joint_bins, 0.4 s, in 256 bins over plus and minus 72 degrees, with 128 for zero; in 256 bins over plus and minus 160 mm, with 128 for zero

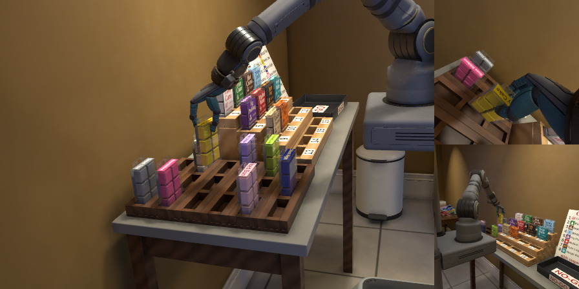R joints -46 40 -7 80 -36 39 73, 524 323 954, 0 0 -100, 100 -10 0, 19, tips 13 24 104, 17 55 105, 4 55 105. Torso joints 572. Base. Camera 128 1277 1259, 35 -88 -32, -94 -33 -10

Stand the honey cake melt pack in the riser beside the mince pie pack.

125 114 123 126 134 156 141 12 128 128 128 128 128 128 128 128 128 128 128 128 128
